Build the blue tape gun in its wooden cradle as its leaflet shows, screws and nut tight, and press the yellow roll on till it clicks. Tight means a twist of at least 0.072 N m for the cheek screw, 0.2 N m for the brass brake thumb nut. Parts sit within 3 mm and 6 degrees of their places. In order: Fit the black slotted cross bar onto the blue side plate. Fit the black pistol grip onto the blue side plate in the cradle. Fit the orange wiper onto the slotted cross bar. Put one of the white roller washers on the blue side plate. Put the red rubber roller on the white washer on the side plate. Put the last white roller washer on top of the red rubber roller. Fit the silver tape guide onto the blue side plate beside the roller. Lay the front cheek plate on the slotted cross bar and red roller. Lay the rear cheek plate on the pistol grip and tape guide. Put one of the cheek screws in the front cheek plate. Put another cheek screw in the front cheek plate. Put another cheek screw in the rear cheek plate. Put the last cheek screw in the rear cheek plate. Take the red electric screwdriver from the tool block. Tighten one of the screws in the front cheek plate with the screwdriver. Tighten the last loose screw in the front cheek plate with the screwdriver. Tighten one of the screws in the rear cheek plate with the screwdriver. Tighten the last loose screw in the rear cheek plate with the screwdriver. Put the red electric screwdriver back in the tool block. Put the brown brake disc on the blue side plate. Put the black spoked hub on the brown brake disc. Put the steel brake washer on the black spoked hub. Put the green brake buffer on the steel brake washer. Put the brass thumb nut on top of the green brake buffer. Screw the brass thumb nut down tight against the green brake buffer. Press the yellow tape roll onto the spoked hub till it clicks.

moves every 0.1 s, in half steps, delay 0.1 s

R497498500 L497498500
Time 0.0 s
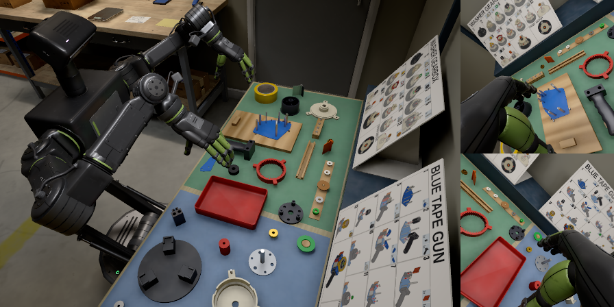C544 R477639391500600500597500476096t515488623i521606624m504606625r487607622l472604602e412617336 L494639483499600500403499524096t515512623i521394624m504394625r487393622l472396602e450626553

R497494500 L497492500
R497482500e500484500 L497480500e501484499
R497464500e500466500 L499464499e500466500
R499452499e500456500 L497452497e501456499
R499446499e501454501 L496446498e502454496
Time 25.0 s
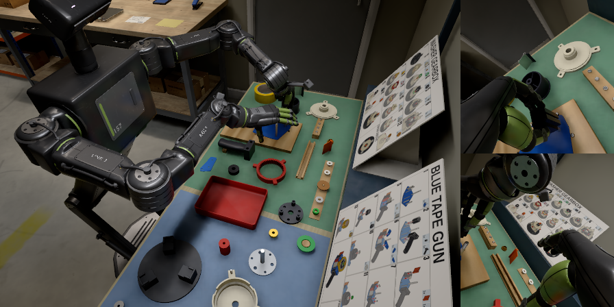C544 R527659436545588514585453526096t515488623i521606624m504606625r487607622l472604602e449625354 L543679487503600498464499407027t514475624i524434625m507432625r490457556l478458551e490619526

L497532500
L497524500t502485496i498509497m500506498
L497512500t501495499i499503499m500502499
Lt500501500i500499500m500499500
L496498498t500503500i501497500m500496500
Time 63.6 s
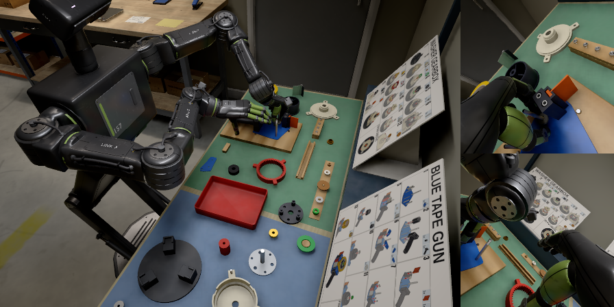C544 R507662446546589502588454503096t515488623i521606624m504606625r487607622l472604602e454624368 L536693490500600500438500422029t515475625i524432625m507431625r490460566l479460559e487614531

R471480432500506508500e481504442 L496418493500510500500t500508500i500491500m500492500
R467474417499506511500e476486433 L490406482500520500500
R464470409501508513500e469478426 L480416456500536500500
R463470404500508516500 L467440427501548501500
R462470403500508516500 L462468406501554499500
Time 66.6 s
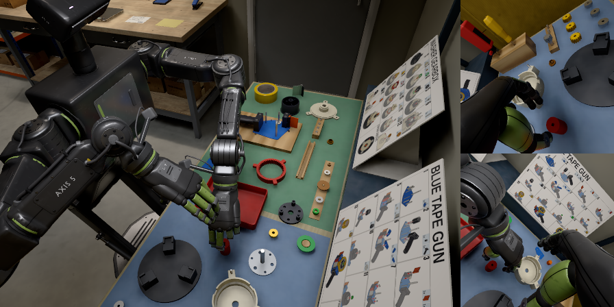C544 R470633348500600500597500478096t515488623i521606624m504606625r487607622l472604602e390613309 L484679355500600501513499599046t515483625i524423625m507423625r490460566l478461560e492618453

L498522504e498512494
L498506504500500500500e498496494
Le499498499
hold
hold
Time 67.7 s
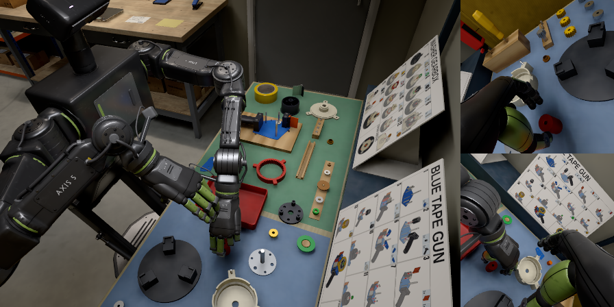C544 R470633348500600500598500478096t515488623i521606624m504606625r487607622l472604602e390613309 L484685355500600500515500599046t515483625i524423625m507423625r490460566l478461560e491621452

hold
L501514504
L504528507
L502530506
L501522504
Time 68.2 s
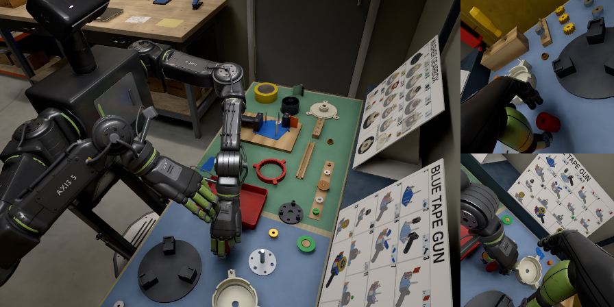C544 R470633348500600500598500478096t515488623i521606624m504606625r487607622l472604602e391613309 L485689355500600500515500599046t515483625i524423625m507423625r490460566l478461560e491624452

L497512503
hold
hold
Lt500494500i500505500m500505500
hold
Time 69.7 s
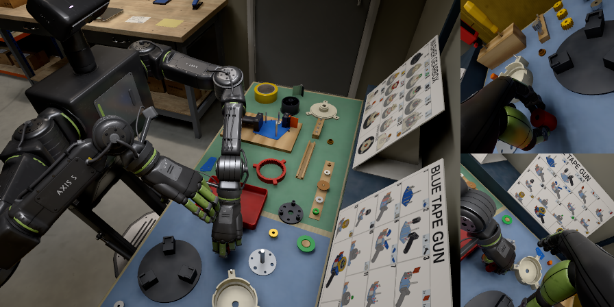C544 R470633348500600500597500478096t515488623i521606624m504606625r487607622l472604602e391613309 L485692355500600500515500599024t515473624i524434626m507434626r490460565l479461559e491626452

L500496503t501485496i499507498m499508497r500500497l501500497
L500486503i499508498r500500497
L498474504l501500498
L498464504r500500497l500500498
L497460503
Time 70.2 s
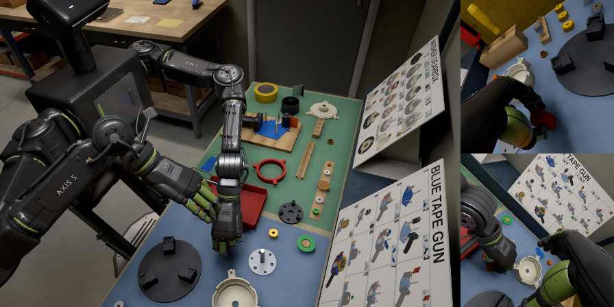C544 R470633348500600500597500478096t515488623i521606624m504606625r487607622l472604602e391613309 L485689356500600500515500599023t515472624i524435625m506434625r490460561l479461555e491624453

L499472501m500508497r500499497l500500498
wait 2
Lr500499498l500499499
L498498504
hold
L498484504r499498499l500499499
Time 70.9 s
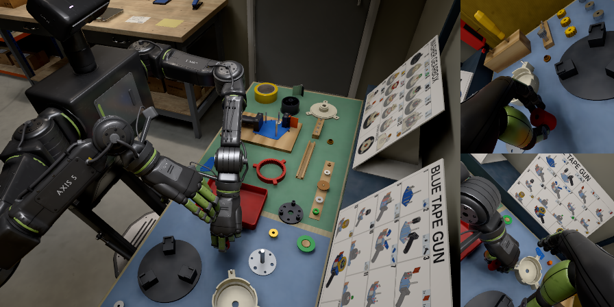C544 R470633348500600500597500478096t515488623i521606624m504606625r487607622l472604602e391613309 L485684355500600500515500599023t515472624i524435625m506434625r490459556l479460552e492622453

L500460503e501472499
L501436507
L502418514500502500500
L512418535
L523438565501504501500
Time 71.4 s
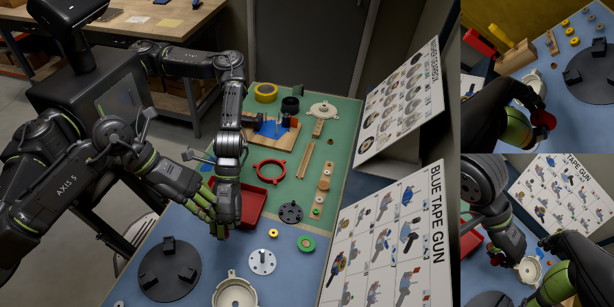C544 R470633348500600500598500478096t515488623i521606624m504606625r487607622l472604602e391613309 L486670357500600500516500599023t515472624i524435625m506434625r490457556l478459551e493614455

R506500516499498499500 L533462588501506501500e525484574
R515508538499494499500 L538482597501506501500e523492586
R523516559499488496500 L539496601501506501500
R534522577498484494500 L538500600501506501500
R539526589499482493500 L538500600501506501500
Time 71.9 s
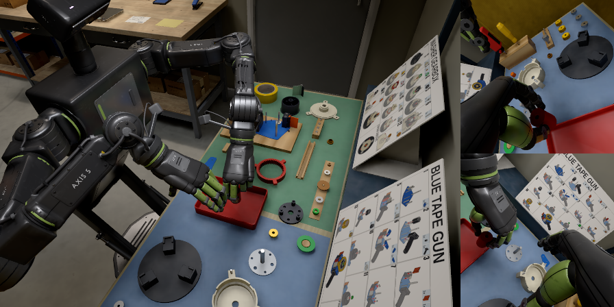C544 R475637360503600499599497486096t515488623i521606624m504606625r487607622l472604602e399614311 L496663384500600500521500598023t515472624i524435625m506434625r490457556l478459551e499611482

R540526593499482493500e571506525 L537500601501506501500e503512585
R540528596499480493500e572508530 L537498601501506501500e496506589
R541528597500480492500e574510536 L538498600501504501500e491506583
R543530596500480492500 L538498600501504501500
R541528595500480492500 L537498598501506501500
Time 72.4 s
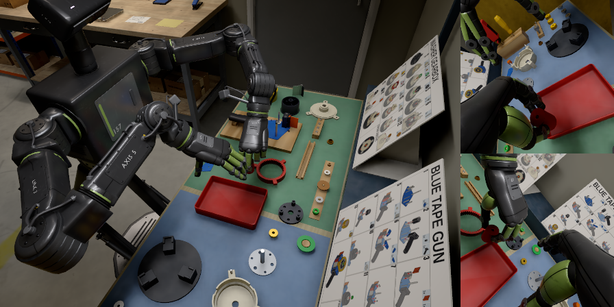C544 R486644383508600500600492502096t515488623i521606624m504606625r487607622l472604602e415616318 L505663409499600501525500597023t515472624i524435625m506434625r490457556l478459551e499613501

R541528595500480492500 L537498598501506501500
R541528595500480492500 L538498597503506500500
R541528595503480492500 L538498597503506500500e477502558
R540530593503480492500 L538498597501506501500e476498554
R540530590503482492500 L538496597501504501500
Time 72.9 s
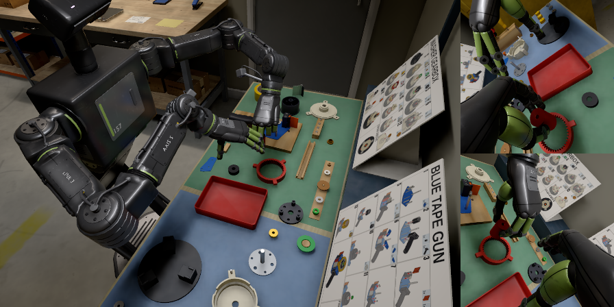C544 R498652409515599503597485521096t515488623i521606624m504606625r487607622l472604602e434622332 L516663436498600501530499595023t515472624i524435625m506434625r490457556l478459551e493617521

R540528590502482490500e546520561 L535498597501504501500
R539526589503480492500 L537498596503506500500
R536526583502482493500 L537498596503506500500
R533524573502484493500 L536498594501506501500
R529520563503486495500 L537496596
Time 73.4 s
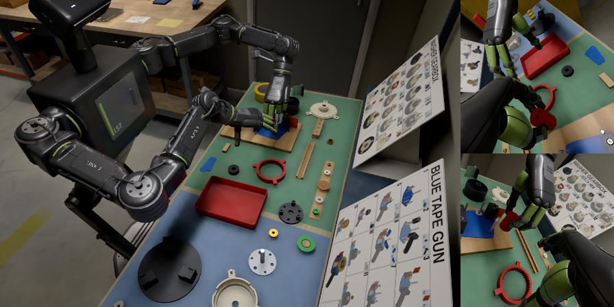C544 R509661434520598508591479537096t515488623i521606624m504606625r487607622l472604602e446627349 L526663463497600502535499594023t515472624i524435625m506434625r490457556l478459551e486618533

R524516551503488495500 L536498591503504500500
R517512541503490495500 L532500584503506500500e495496507
R511506525 L527508572e500498503
L522518558501504499500e501504499
R497498500 L513530539e504508496
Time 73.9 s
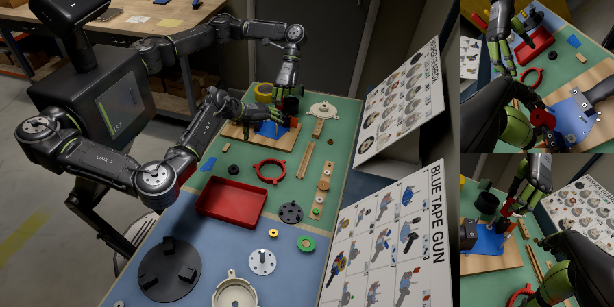C544 R515665446522597511586475544096t515488623i521606624m504606625r487607622l472604602e450631359 L536666488497600502539499592023t515472624i524435625m506434625r490457556l478459551e483618537

L503532516
L497526503
L497512500
R497498500
hold
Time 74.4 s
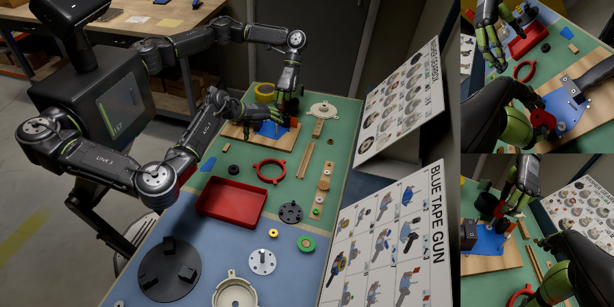C544 R515664445523597512586475544096t515488623i521606624m504606625r487607622l472604602e450631359 L537672490497600503540499592023t515472624i524435625m506434625r490457556l478459551e483620537

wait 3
R496498496
R495498494
hold
hold
Lt500486496i499508497l500499500
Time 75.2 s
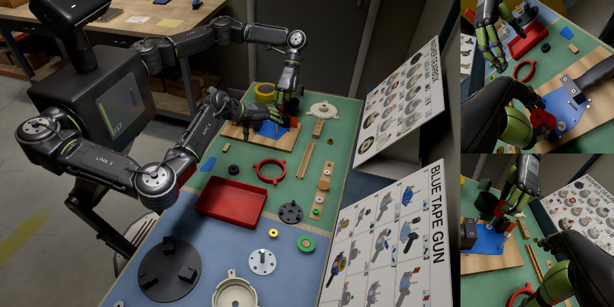C544 R515664445523597512586475544096t515488623i521606624m504606625r487607622l472604602e450632359 L537672490497600503540498592023t515472624i524435625m506434625r490457556l478459551e483620537

hold
L496500501496500501500
L493502504493500501500t500490498i499505499m500506499
L491504505493500501500m500505499
L494506502
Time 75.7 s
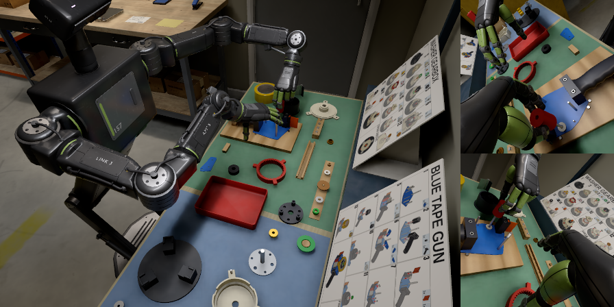C544 R515664445522597512586475544096t515488623i521606624m504606625r487607622l472604602e450632359 L537672491497600500540502592023t515473624i524435625m506434626r490457556l478458551e482621538

L497508500
L497508497
L496506498
hold
hold
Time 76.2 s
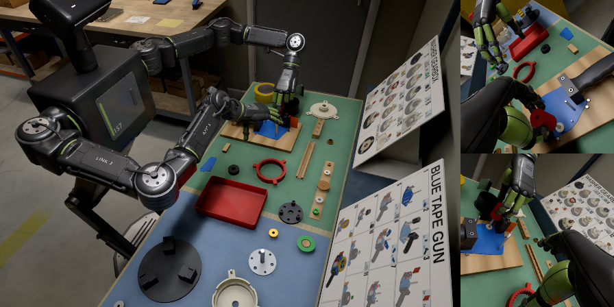C544 R515664445522597512586475544096t515488623i521606624m504606625r487607622l472604602e450632359 L536675491496600499540503592023t514473625i524435625m506434626r490457556l478458551e482622538

hold
L499514499
L499530499
L496538498
L496538498
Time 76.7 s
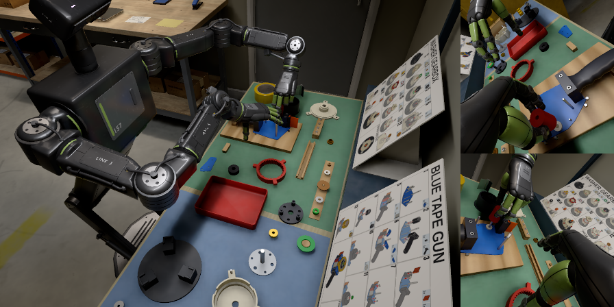C544 R515664445523597512586475544096t515488623i521606624m504606625r487607622l472604602e450632359 L536678491496600499540503592023t514473625i524435625m506434626r490457556l478458551e483623537

L496532498
L496522498t501492498i499504499m500504498
L499510499t500497500i500501500m500501500
L499502499t500501500i500499500m500499500
Lt500503500i500497500m500497500
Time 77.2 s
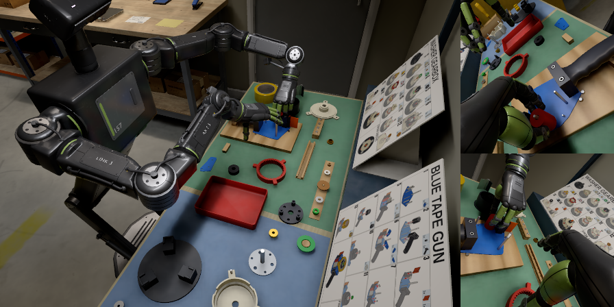C544 R515664445522597512586475544096t515488623i521606624m504606625r487607622l472604602e450632359 L536687491496600499540503592024t515474625i524435625m506434626r490457556l478458551e483626537

Lt500505500i500495500m500495500
Lt500507500i500492500m500492500r500502504l501502502
Lt500504500i500494500m500495500r500501504l500501503
Li500497500r500502507l501502505
Lr500500504l500501503
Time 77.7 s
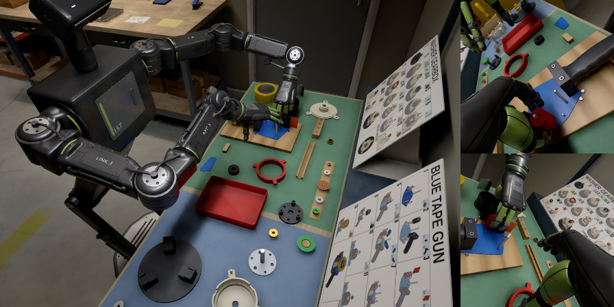C544 R515664445522597512586475544096t515488623i521606624m504606625r487607622l472604602e450632359 L536687491496600499540503592039t514480625i524427625m506426626r490458559l478459553e483626537

Lr500499503l501502503
Lr500500502l501501503
Lr500500502
hold
Lr500501501l500499501
L496496498r500501501
hold
R496498496 L497492500
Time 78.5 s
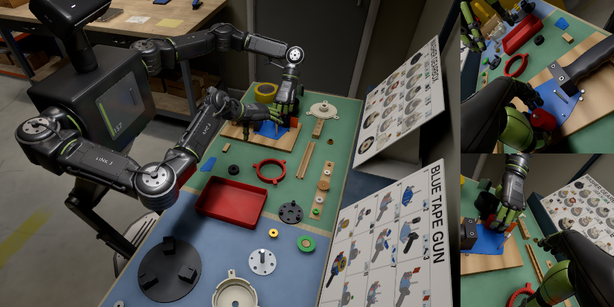C544 R515664445522597512586475544096t515488623i521606624m504606625r487607622l472604602e450632359 L536687491496600499540503592040t514481625i524426625m506426626r490459565l479461559e483626537

R487498479499508501500e495492486 L497472500
R476496457498518504500 L497450497500498500500t501498500i500501500m500501500
R467494436497526505500 L499438490500482500500i500502500
R461496423498530507500 L504436480501464499500
R457496415498534507500 L513448467501454499500
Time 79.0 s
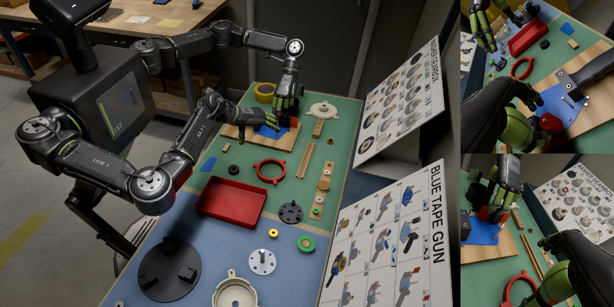C544 R511664437521597508592478534096t515488623i521606624m504606625r487607622l472604602e448631353 L537678490496600498535503594038t515479625i524427625m506427626r490460566l478461559e482623539

R454496409497538508500e474492453 L520462453499450499500e496484504
R454498407498540510500e473488454 L523480445499448499500
R454498407499538511500e471490459 L526490442500446500500
R454496407499538511500e467496457 L526496439500448500500
R454496407499538511500e466492458 L526496439500448497500
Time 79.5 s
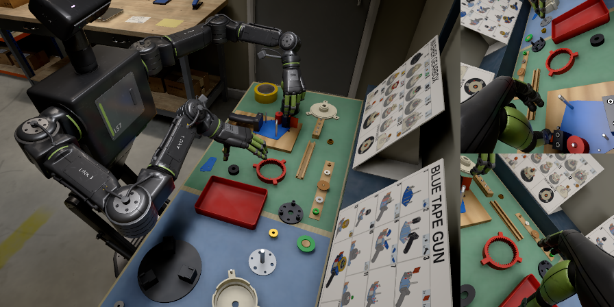C544 R499664412515599501599485500096t515488623i521606624m504606625r487607622l472604602e440630340 L543670478498600498488502599036t515479625i524428625m506427626r490460566l478461559e480619540

R453498408499538511500 L526498439501448499500
R453496408501538510500 L525498438501448499500
R457498412502536509500 L525498438501448499500
R461498420502532509500 L526498439499448499500
R464498430502528509500 L526498439499446499500
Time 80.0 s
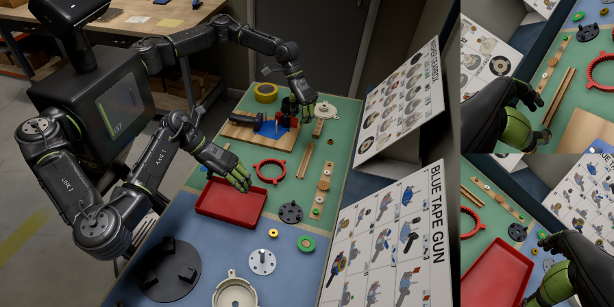C544 R487664387506600498594494466096t515488623i521606624m504606625r487607622l472604602e428629327 L551670462499600499443501582036t515479625i524428625m506427626r490460566l478461559e485617534

R470496439501524507500e466492474 L526496439501446499500
R475498450501520504500e470492478 L526496439501448499500
R480498462501516504500 L526496439501448499500
R489498478 L526498439501446499500e532486418
L526498439501446499500e530484407
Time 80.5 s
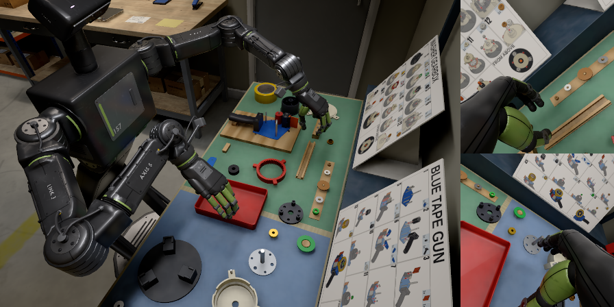C544 R480664372500600500585500447096t515488623i521606624m504606625r487607622l472604602e419628321 L559670445500600499411501545036t515479625i524428625m506427626r490460566l478461559e494614519

R497498500500500500500 L528498441500448500500
L526502442500448500500
L525512443500446500500
L521526449501448499500
L515542463501448499500
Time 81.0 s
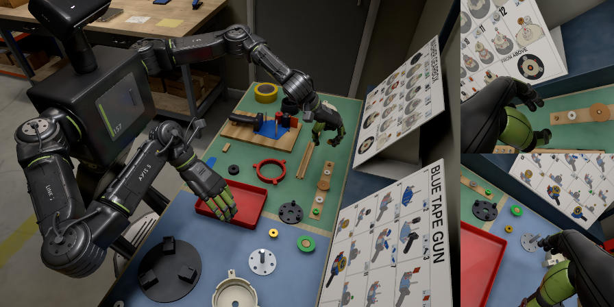C544 R480663371499600500584500446096t515488623i521606624m504606625r487607622l472604602e419628320 L567671429500600499400500497036t515479625i524428625m506427626r490460566l478461559e500612492

L510554475500450500500
L503560489500468500500
L497562497
L497554503e496524480
L497540503500500500500e495520483
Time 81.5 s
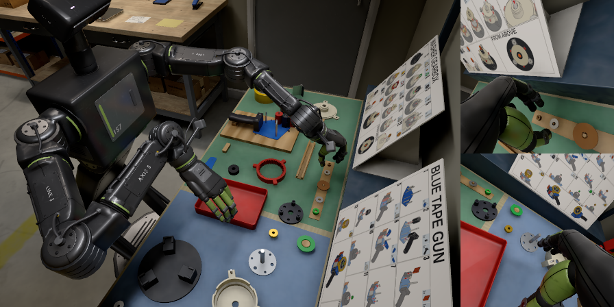C544 R480664371499600500584500446096t515488623i521606624m504606625r487607622l472604602e419628320 L570686423500600500407500463036t515479625i524428625m506427626r490460566l478461559e498622473

L500518503
hold
hold
hold
hold
hold
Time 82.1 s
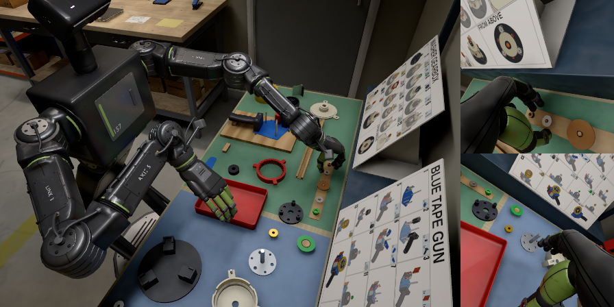C544 R480663371499600500584500446096t515488623i521606624m504606625r487607622l472604602e419628320 L570692423500600500407500463036t515479625i524428625m506427626r490460566l478461559e498625471

R500498503 L497498503
L498498504
hold
L497498503
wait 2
L496510501
L494524500
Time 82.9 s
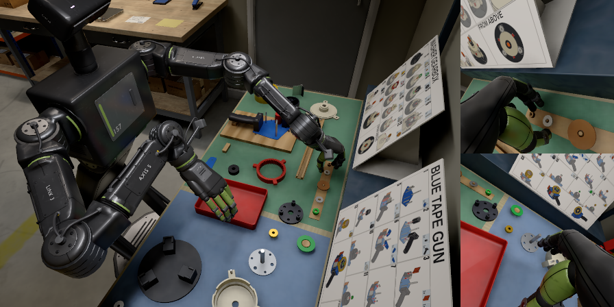C544 R480664371499600500584500446096t515488623i521606624m504606625r487607622l472604602e419628320 L570692423500600500407500463036t515479625i524428625m506427626r490460566l478461559e498625471

L494526500
L497518500
L499508501
hold
L497498503
